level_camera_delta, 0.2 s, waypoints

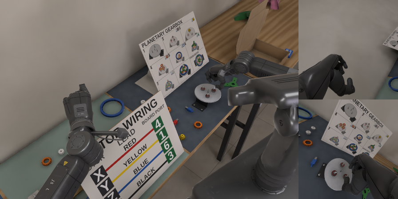R 300 854 919, -2 100 -2, -57 0 82, 15, tips 17 25 107, 17 68 108, 7 43 74, -10 40 66, -21 39 59. L -211 612 578, -27 67 69, 11 74 -67, 19, tips 16 -23 106, 17 -71 108, 6 -43 74, -10 -40 66, -21 -39 60. Base. Camera 958, 0 72 70, 100 0 0

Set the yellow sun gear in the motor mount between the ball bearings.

R472488461495494505499t500500500i500499500m500500500r500500500l500500500 L500500500500500500500t500501501i500500500m500500500r500500500l500500500 B500500500
